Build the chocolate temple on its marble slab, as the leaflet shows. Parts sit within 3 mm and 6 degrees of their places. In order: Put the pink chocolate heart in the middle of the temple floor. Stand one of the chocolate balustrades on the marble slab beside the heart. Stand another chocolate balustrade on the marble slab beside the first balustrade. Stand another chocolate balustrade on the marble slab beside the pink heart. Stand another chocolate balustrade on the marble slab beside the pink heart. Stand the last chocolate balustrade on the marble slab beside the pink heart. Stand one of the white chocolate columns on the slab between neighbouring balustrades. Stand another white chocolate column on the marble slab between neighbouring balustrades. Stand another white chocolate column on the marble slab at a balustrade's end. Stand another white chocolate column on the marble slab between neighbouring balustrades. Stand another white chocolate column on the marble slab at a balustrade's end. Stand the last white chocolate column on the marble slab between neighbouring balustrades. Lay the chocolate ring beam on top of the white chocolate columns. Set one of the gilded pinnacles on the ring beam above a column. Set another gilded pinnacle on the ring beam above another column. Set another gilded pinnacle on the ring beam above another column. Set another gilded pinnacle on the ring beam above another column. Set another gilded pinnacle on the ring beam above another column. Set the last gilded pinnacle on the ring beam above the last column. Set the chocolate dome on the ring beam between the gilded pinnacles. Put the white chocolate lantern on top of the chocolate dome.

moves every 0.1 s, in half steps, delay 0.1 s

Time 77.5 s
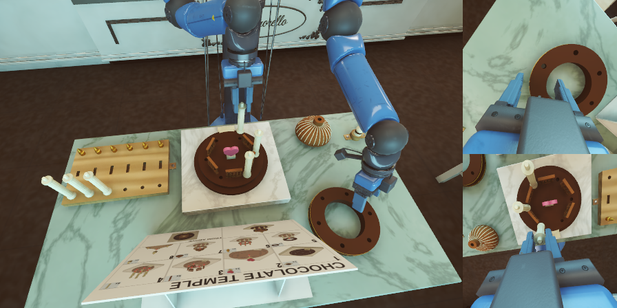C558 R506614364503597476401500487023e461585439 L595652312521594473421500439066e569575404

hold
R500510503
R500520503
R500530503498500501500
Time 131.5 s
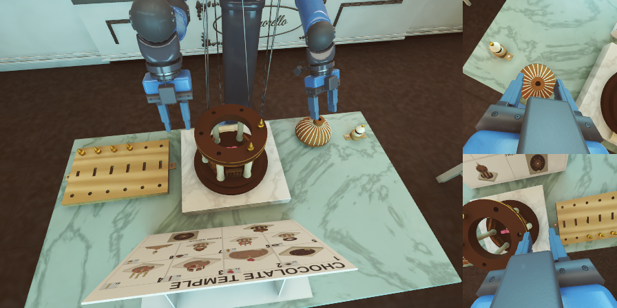C558 R458609345504596471401500486036e454585434 L575636380524585453411500454063e562576487

R400524530
R403528530
R405534529
R409540528498502501500
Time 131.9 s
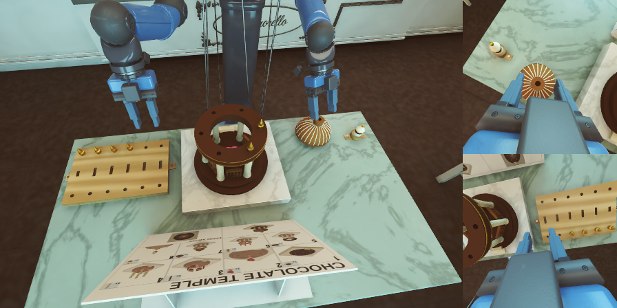C558 R436616352505595470401501486036e452585442 L575636380524585453411500454063e562576487

R412550525
R418560526
R427570521
R437582518
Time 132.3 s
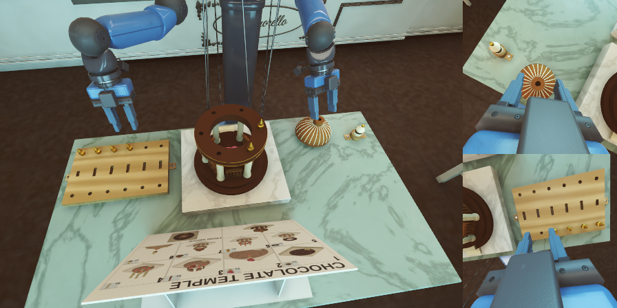C558 R421628356505595470401501487036e451586445 L575636380524585453411500454063e562576487

R452592514498500501500
R466596509
R482588507
R494574502
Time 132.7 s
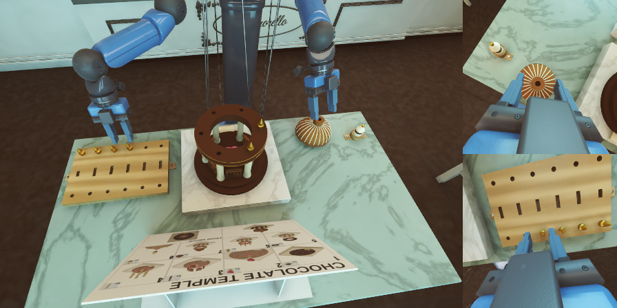C558 R413648359505595469401501487036e451586445 L575636380525585453411500454063e562576487

R499554498
R499534498
R500518500
hold
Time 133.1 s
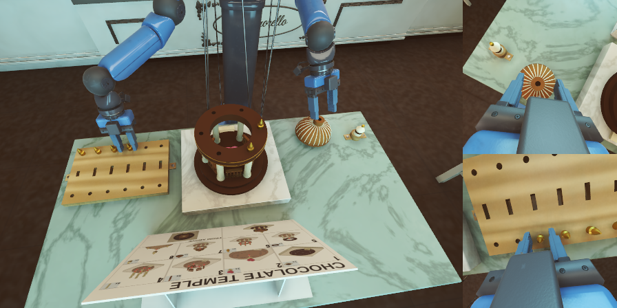C558 R413657358504595469401500487036e450586444 L575636380525585453411500454063e562576487

hold
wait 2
R500500500500500500492
R503500500500500500474
hold
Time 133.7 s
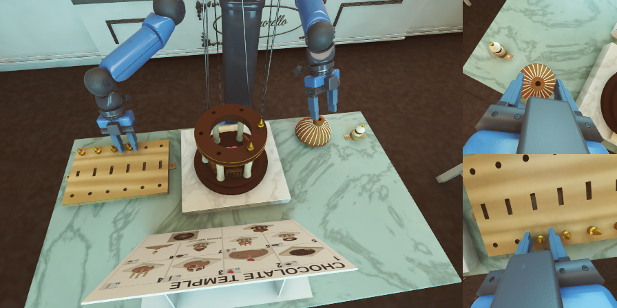C558 R413657358504595469401500487036e450586444 L575636380525585453411500454063e562576487

R500500500
hold
hold
hold
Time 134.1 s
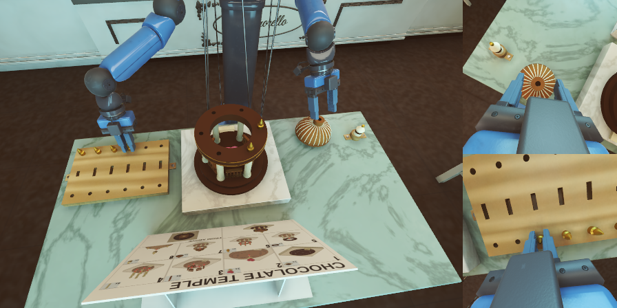C558 R413657358504595469401500487015e450586444 L575636380525585453411500454063e562576487

R500496500
R500486500
R501474502
R503452500
R508432501
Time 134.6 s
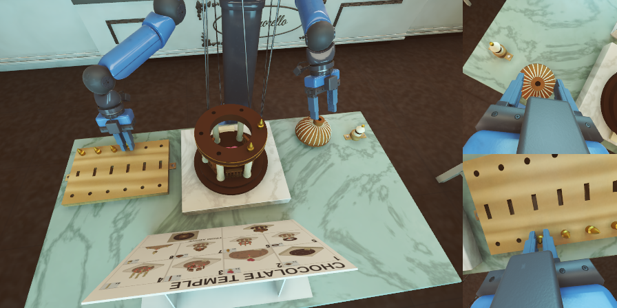C558 R413653359504595469401500487015e451586445 L575636380525585453411500454063e562576487

R523416499
R540412501
R555416501
R567422502
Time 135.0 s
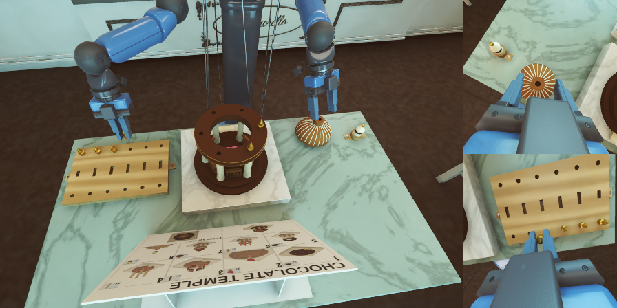C558 R421632359504595469401500487015e453586449 L575636380525585453411500454063e562576487

R578432503
R588442503
R592452502
R595458502
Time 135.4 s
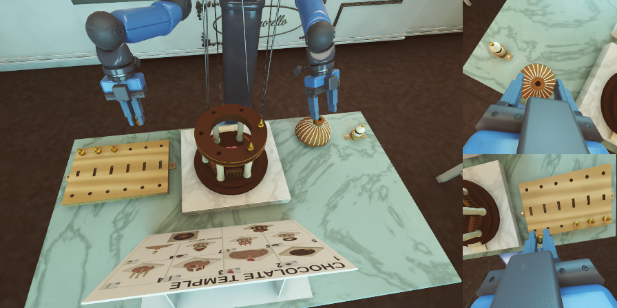C558 R439619360503595469401499487015e454586453 L575636380525585453411500454063e562576487

R596462504
R599464504
R601468503
R602468502
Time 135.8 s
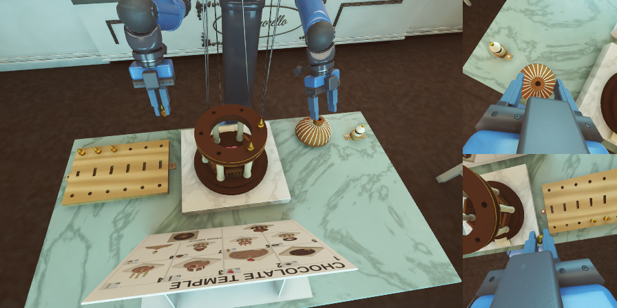C558 R460611361503595469401499487015e453586453 L575636380525585453411500454063e562576487

R601468503
R601468503
R602468504
R602468504
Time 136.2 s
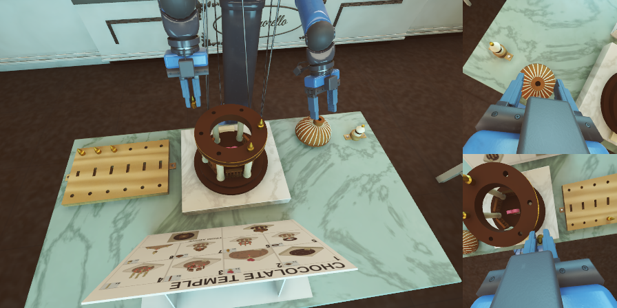C558 R482604362504595469401499487015e455586446 L575636380525585453411500454063e562576487

R602476502
R601486503
R582510502
R558530501
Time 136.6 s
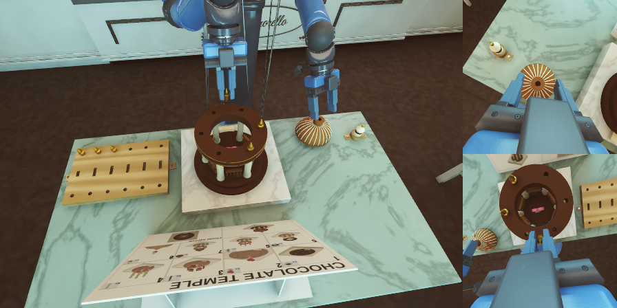C558 R503602363503595469401499487015e461585438 L575636380525585453411500454063e562576487

R530534501
R508528501
R500518500
hold
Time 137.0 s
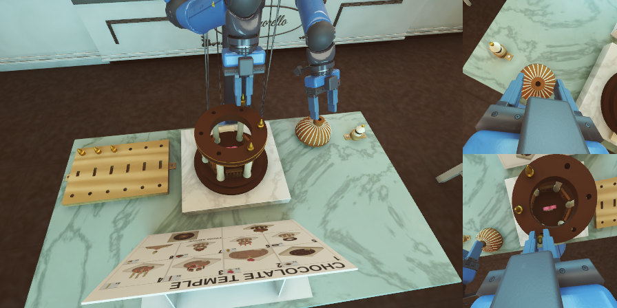C558 R506608363504595469401500487015e461585439 L575636380525585453411500454063e562576487

hold
hold
hold
R498506501
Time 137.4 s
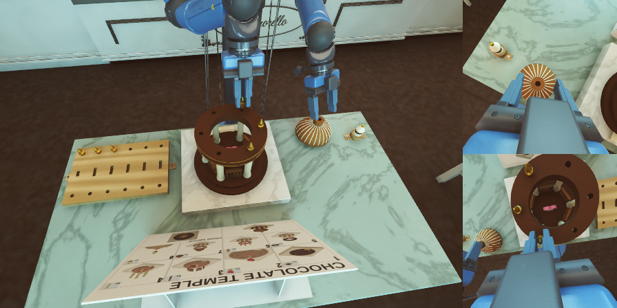C558 R506608363504595469401500487015e461585439 L575636380525585453411500454063e562576487

R498514501
R498518501
R500518500
R500514500
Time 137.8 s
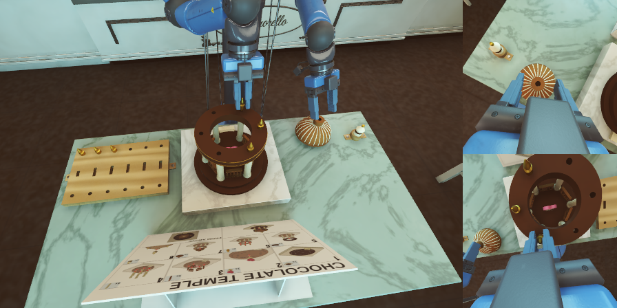C558 R506612363504595469401500487015e460585441 L575636380525585453411500454063e562576487

R500512500
hold
hold
hold
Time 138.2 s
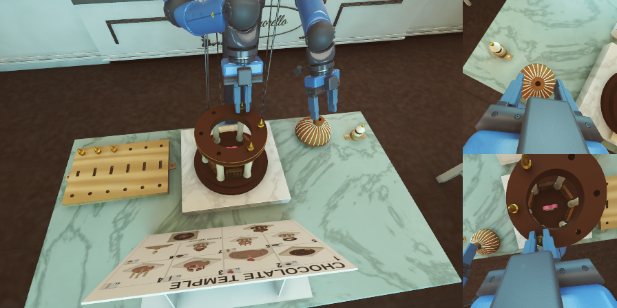C558 R506613363504595469401500487015e459585441 L575636380525585453411500454063e562576487

R500502500500500500521
hold
hold
hold
hold
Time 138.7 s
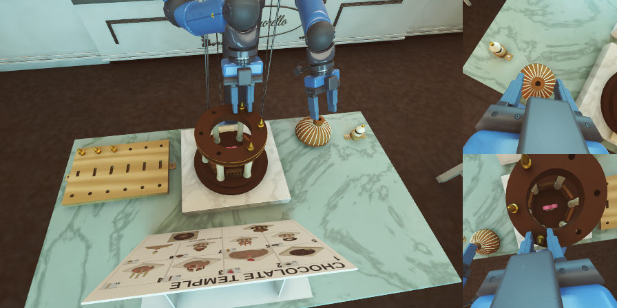C558 R506613363504595469401500487036e459585441 L575636380525585453411500454063e562576487

R500498500
hold
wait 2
R500486500
R497472500
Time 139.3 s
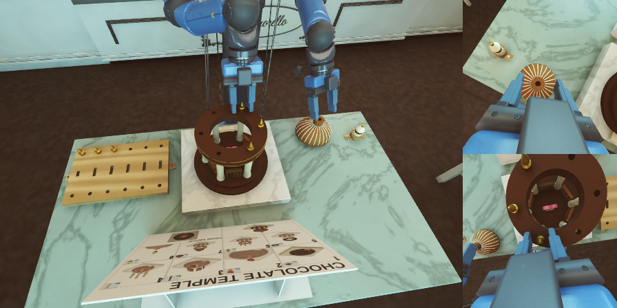C558 R506612363504595469401500487036e459585441 L575636380525585453411500454063e562576487

R490456500
R477450503
R447466508
R419492512501500502500
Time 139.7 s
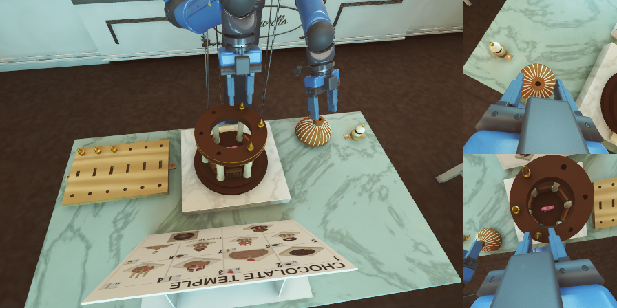C558 R502604363505595469401500486036e459585441 L575636380525585453411500454063e562576487

R405512513
R401526514
R399534513503500500500
R401534509
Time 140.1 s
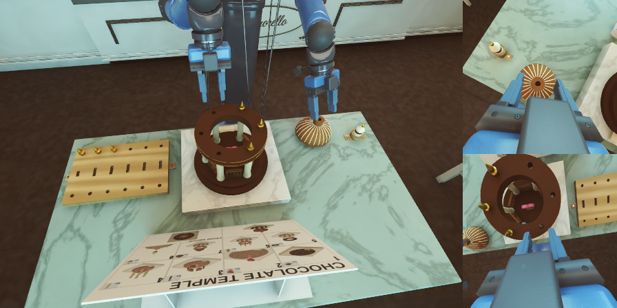C558 R481607366504595470401500486036e452586452 L574636380525585453411500454063e562576487

R401536506
R403536505
R400536502503502503500
R399536497
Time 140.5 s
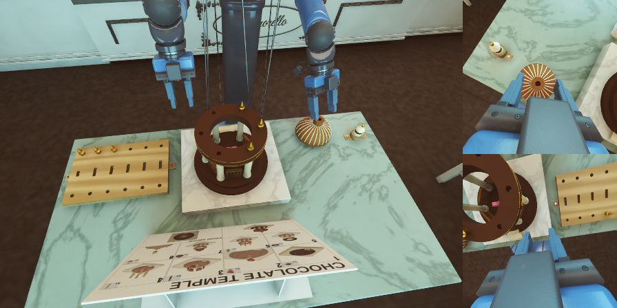C558 R460615367505596471401501486036e453585459 L575636380524585453411500454063e562576487

R401536493501500502500
R401536490
R400536486
R401536483501500502500
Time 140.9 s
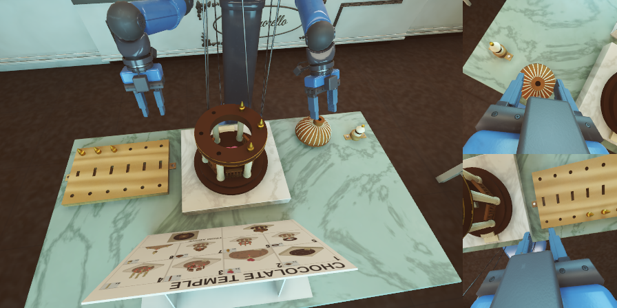C558 R435624365505596472401501486036e455586456 L575636380524585453411500454063e562576487

R401536480503500503500
R401538478
R406544477501502502500
R413552479
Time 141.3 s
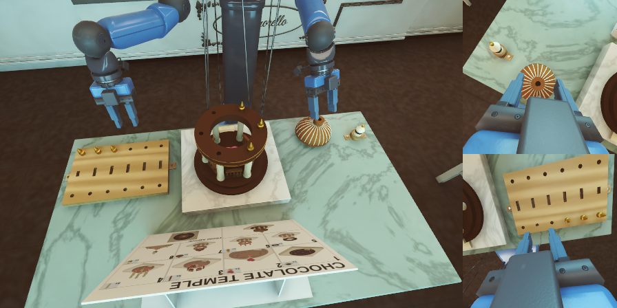C558 R414633361504596473401501487036e451586445 L575636380524585453411500454063e562576487

R422566481501500502500
R438576484
R461578490
R483570496
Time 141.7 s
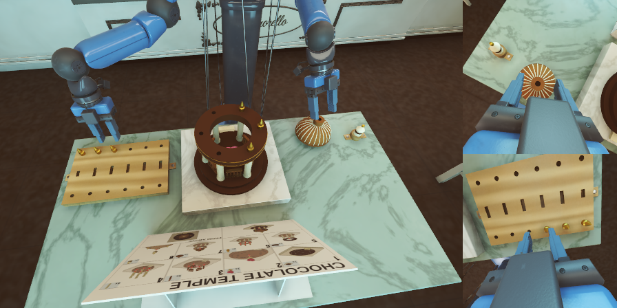C558 R401649357504596474401501486036e445585437 L574636380525585453411500454063e562576487

R495552497
R499534498501500502500
R500516500
R502506499
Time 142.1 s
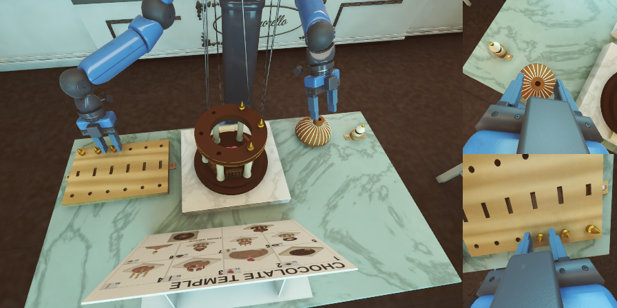C558 R400657357504597475401500486036e443584436 L575636380525585453411500454063e562576487

hold
R500500500
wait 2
R500500500500500500474
hold
R500498500
hold
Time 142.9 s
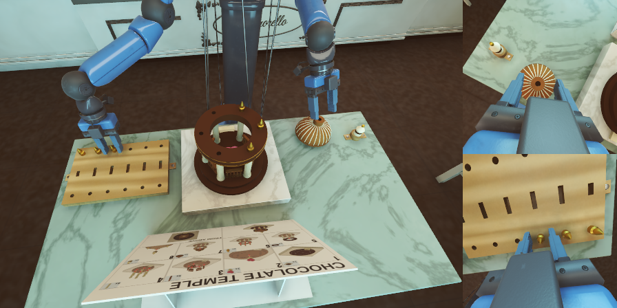C558 R400657357504597475401500487036e443584436 L575636380525585453411500454063e562576487

hold
hold
hold
hold
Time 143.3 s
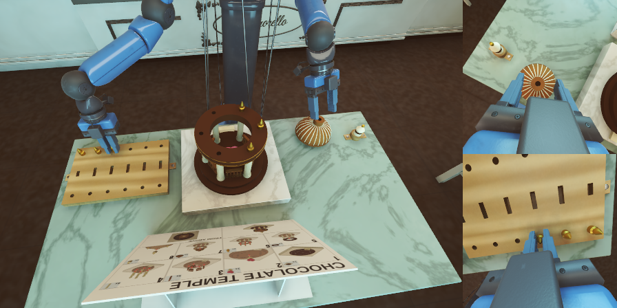C558 R400657357504597475401500487015e443584436 L575636380525585453411500454063e562576487

R500498500
R500486500
R503470500
R509448498
R521428493
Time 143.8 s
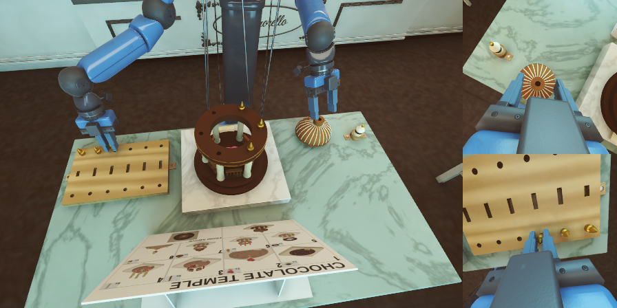C558 R401650357503597474401500487015e445585437 L574636380525585453411500454063e562576487

R543422486
R565424478
R579432474
R590442470
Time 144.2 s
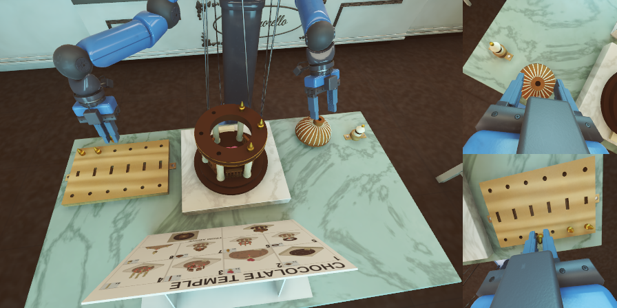C558 R416632352503597475401499487015e448585439 L575636380525585453411500454063e562576487

R594452469
R597458467
R597460467
R597460467
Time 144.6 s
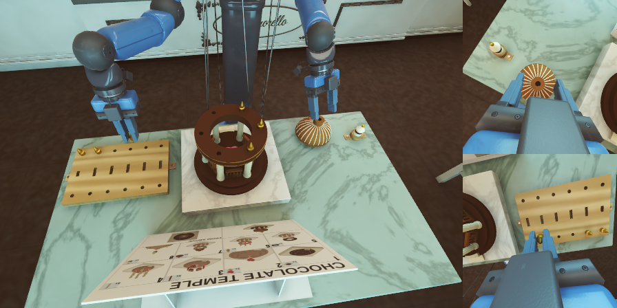C558 R437623345503597475401500487015e450585437 L575636380525585453411500454063e562576487

R599458466
R599458466
R597460467
R597460467
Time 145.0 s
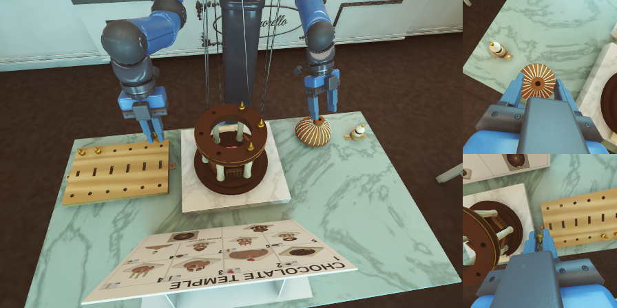C558 R456615339503597475401500487015e453584430 L575636380525585453411500454063e562576487

R597458467
R597458467
R597462467
R595468468
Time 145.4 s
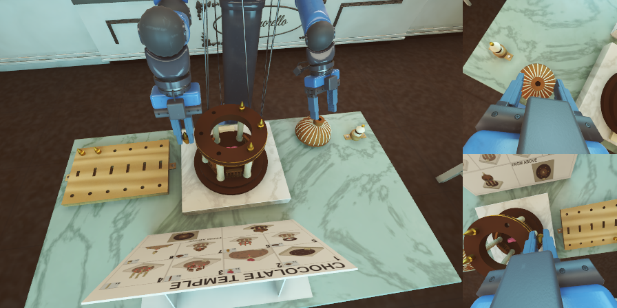C558 R477606332503597475401500487015e460580419 L575636380525585453411500454063e562576487

R584484473
R565502478
R537516488
R510524497
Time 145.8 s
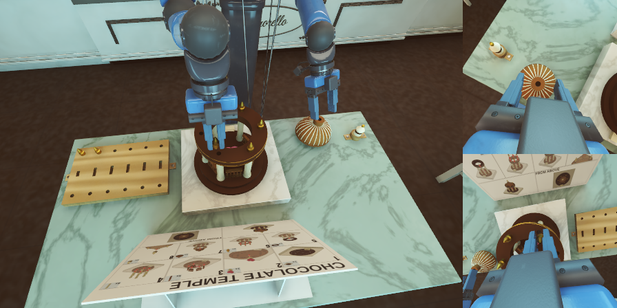C558 R492606327503597475401500487015e466577413 L575636380525585453411500454063e562576487

R498518501
hold
hold
hold
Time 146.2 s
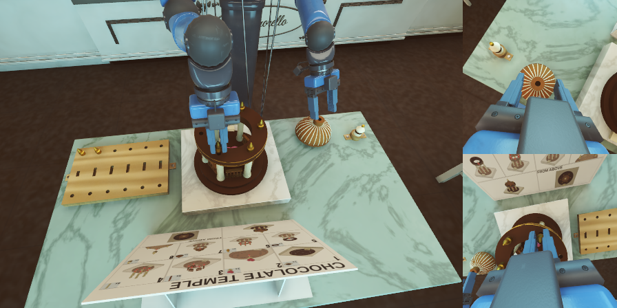C558 R491608327504597475401500487015e465578414 L574636380525585453411500454063e562576487

hold
R500506497
R499512498
R499516498
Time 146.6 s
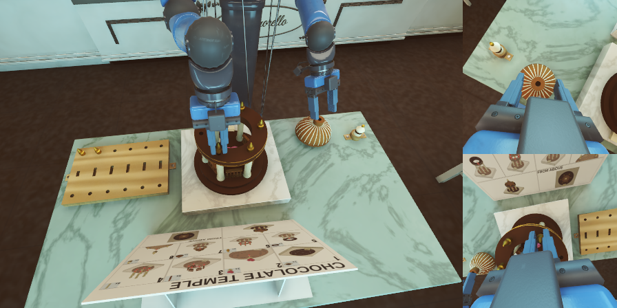C558 R492610327504597475401500487015e465578414 L575636380525585453411500454063e562576487

R498518501
R500516500
R500512500
hold
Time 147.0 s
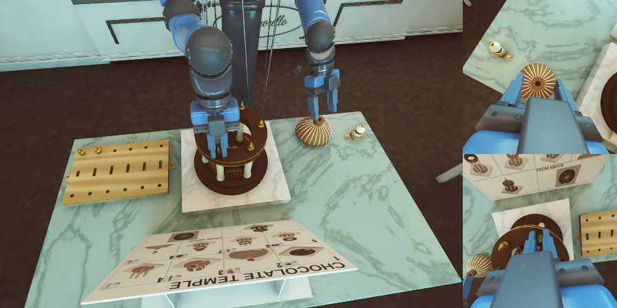C558 R491613327504597475401500487015e465578415 L575636380525585453411500454063e562576487

R500502500
hold
hold
R500502500500500500521
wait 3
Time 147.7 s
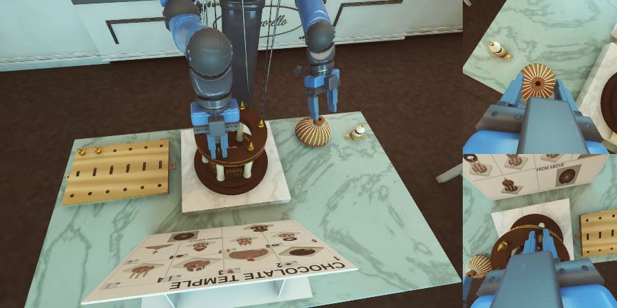C558 R491613327504597474401500487029e465578415 L575636380525585453411500454063e562576487

hold
hold
hold
hold
R500486500
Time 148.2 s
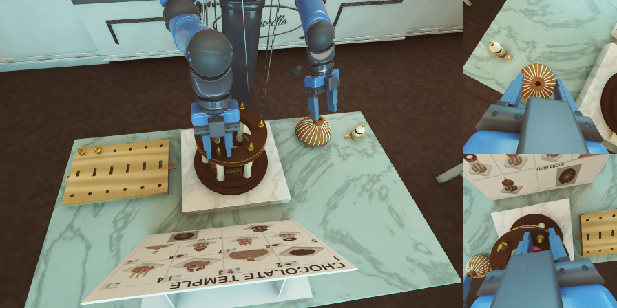C558 R491613327504597475401500487036e465578415 L575636380525585453411500454063e562576487

R498470501
R490456503
R477450506
R447466515
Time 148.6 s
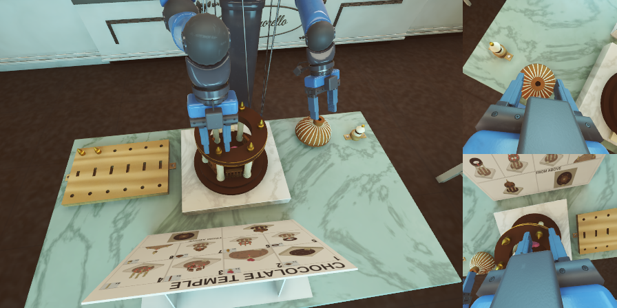C558 R488604328504597474401500486036e464578413 L575636380525585453411500454063e562576487

R423490522497500500500
R406514528
R402526529497500500500
R402532526
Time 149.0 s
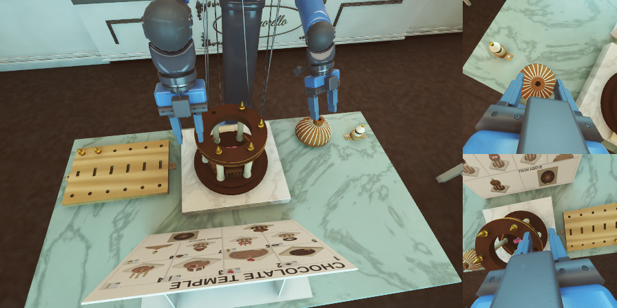C558 R467607333504596472401501486036e457581422 L574636380525585453411500454063e562576487

R405534526497500500500
R405536526
R406536528497500503500
R404534527497502503500
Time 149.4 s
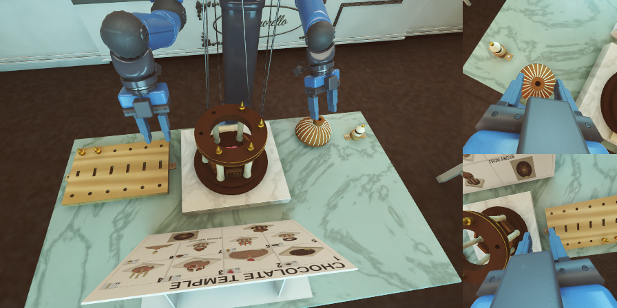C558 R449614338504595471401500486036e452584431 L575636380524585453411500454063e562576487

R404534527497502500500
R404534527497500500500
R405534526
R406534528498500501500
